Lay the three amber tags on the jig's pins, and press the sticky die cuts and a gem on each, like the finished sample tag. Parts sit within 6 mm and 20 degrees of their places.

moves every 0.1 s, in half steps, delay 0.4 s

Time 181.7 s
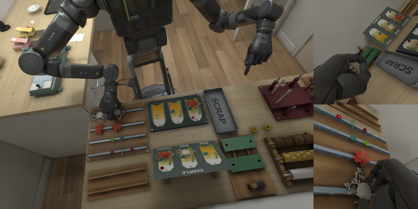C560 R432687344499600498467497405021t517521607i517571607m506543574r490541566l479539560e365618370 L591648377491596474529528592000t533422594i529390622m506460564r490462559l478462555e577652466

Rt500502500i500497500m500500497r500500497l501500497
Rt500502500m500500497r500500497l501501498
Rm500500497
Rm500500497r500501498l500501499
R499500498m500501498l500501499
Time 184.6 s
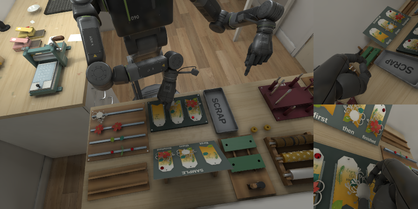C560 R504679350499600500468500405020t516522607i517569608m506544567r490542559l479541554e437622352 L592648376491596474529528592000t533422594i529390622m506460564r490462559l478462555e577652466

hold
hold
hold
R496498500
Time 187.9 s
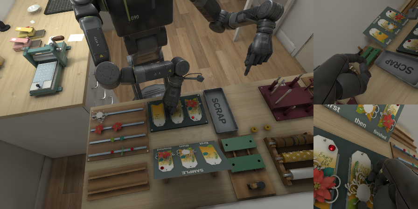C560 R506687350493600506469503405030t515515607i517576607m506543569r490541561l478540555e441625355 L592648376491596474529528592000t533422594i529390622m506460564r490462559l478462555e577652466

Rm500500501l501500502
Rr500499501
Ri499501501r500499501
R498496501
R496488500t500499500i499502500
R489472497500496500500r500500501
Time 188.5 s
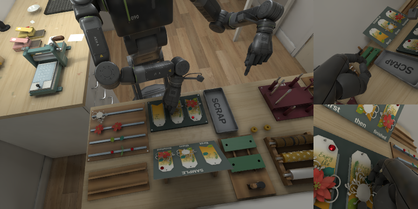C560 R506687350493600506469503405029t515516607i516577607m506544574r490541565l479539559e441625355 L592648376491596474529528592000t533422594i529390622m506460564r490462559l478462555e577652466

R475456491499492498500i500500499e473472478
R447456481497482499500e438464470
R419464471497472499500e405462467
R404478465497466499500e378462472
R399490464498462496500e367462485
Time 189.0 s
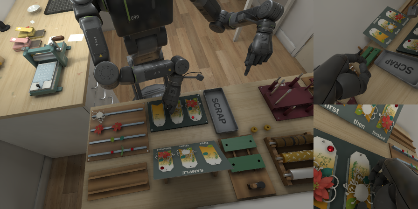C560 R506685350493600506470503405031t515515607i516579608m506544574r490540566l479539559e440624354 L592648376491596474529528592000t533422594i529390622m506460564r490462559l478462555e577652466

R396494463498460496500e359460499
R396498463498458496500e351460514
R397500465495456496500e352456530
R399498464497458495500
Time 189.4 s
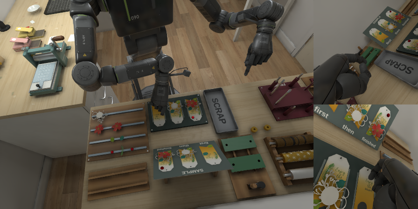C560 R491677345493600502487502401031t515515607i516579607m506544574r490540566l479539559e422617348 L591648376491596474529528592000t533422594i529390622m506460564r490462559l478462555e577652466

R397498465497458495500
R396498463497458495500
R398498462498462496500
R402498462500466496500e414458572
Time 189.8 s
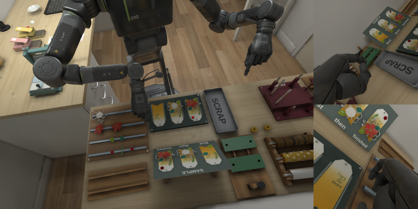C560 R470677336496600499518499402031t515515607i516578607m506544574r490540566l479539559e391608350 L591648376491596474529528592000t533422594i529390622m506460564r490462559l478462555e577652466

R417500468500470496500
R430502472500476496500
R451512481499486498500
R468518488500492500500
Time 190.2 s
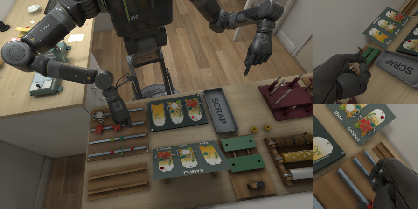C560 R448677329499600496546497411031t515515607i516578607m506544574r490540566l479539559e365600365 L591648376491596474529528592000t533422594i529390622m506460564r490462559l478462555e577652466

R486514496500496500500
R496504497
hold
hold
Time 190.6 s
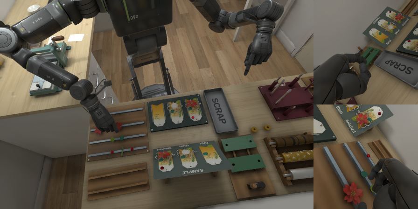C560 R433678323503600496561495421031t515515607i516578607m506544574r490540566l479539559e355594374 L591648377491596474529528592000t533422594i529390622m506460564r490462559l478462555e577652466

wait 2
R503500501
hold
R503500501
hold
